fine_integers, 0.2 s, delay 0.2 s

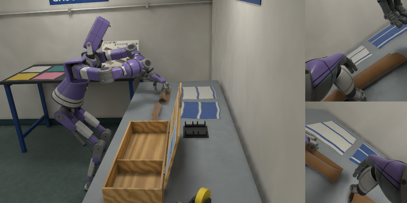R 642 -195 962, -11 0 -99, 99 1 -11, 22, tips 15 28 124, 21 65 126, 4 65 126, -13 66 121. L 646 -5 897, 29 0 -96, -96 0 -29, 62, tips 15 -8 125, 21 -85 125, 4 -85 125, -13 -86 122. Base. Camera 844 -2065 1628, -13 92 -37, 99 11 -6
64212,-19545,96209,-21593,-21769,1201,2190,1512,2849,12431,2110,6531,12555,399,6546,12573,-1255,6572,12140,64580,-531,89668,-20642,20651,-3030,6165,1516,-842,12472,2075,-8481,12541,403,-8531,12517,-1264,-8585,12156,0,0,0

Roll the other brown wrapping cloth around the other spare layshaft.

64213,-19543,96215,-21593,-21769,1200,2177,1509,2772,12407,2118,6570,12565,423,6609,12489,-1242,6551,12156,64705,-521,88600,-20619,20625,-3064,6221,1530,-779,12473,2071,-8507,12540,343,-8567,12518,-1270,-8647,12146,23,-16,1
